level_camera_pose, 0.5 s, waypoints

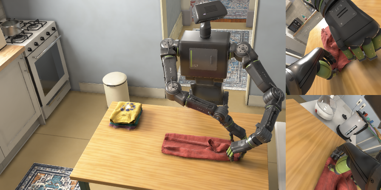R 410 1336 1414, -5 100 1, 96 5 -28, 23, tips 15 28 124, 21 66 125, 4 65 125, -12 64 122, -28 67 109. L 380 1333 1297, -6 100 2, 96 6 -28, 22, tips 15 -28 124, 21 -65 125, 4 -66 125, -13 -64 122, -27 -67 109. Base. Camera 1352, -5 56 82, 100 9 0
R602834603495600501596505472023t500500500i500500500m500500500r500500500l500500500 L595833574494600502596506472022t500500500i500500500m500500500r500500500l500500500 B500500500

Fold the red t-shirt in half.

R601834604494600501596506472007t500508500i500492500m500493501r500488500l501490500 L593834575494600502596506472008t500494500i500510499m500508500r500512500l500511500
